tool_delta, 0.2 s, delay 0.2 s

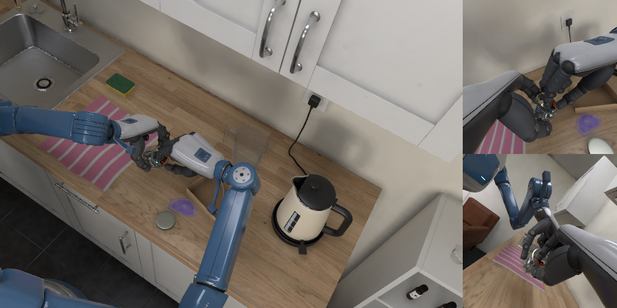R -77 1068 674, -55 77 33, -66 -64 41, 5, tips 22 48 177, 23 86 179, 8 62 105, -14 57 93, -30 56 84. L -113 1080 701, 28 96 -10, -48 4 -88, 64, tips 21 -23 176, 33 -107 178, 9 -109 178, -14 -61 79, -31 -60 72. Camera 1232, 10 83 56, 99 -12 0

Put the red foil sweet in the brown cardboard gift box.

R500501497507500500495t500506498i501491498m500500498r500501499l500500499 L500500499500500500485t503461490i498520496m500520495r500501500l501500500
